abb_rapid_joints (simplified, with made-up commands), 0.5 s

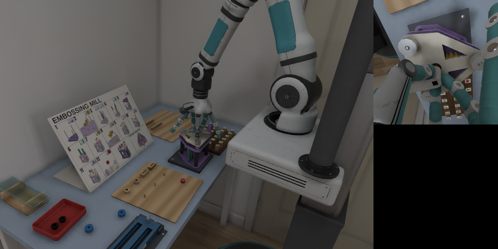R joints 9 17 137 0 26 54, 407 -52 157, 0 0 -100, 45 -89 -1, 12, tips 0 -14 146, 100 -33 140, 8 11 146, -9 11 146, -89 -29 145. Torso joints 721. Base. Camera -65 792 686, 47 -75 -46, -83 -55 5
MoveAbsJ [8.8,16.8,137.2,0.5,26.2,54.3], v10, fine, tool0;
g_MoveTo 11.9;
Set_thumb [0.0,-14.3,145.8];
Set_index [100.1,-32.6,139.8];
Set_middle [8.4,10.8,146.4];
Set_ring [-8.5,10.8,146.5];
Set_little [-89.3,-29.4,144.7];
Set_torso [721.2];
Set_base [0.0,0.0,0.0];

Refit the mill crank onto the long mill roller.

MoveAbsJ [8.8,18.7,137.2,0.5,24.3,54.2], v30, fine, tool0;
g_MoveTo 0.3;
Set_thumb [0.0,0.1,136.5];
Set_index [100.0,-32.6,140.3];
Set_middle [0.4,0.0,139.2];
Set_ring [0.2,-1.2,138.2];
Set_little [-88.9,-29.4,144.9];
Set_base [-0.1,0.1,0.0];
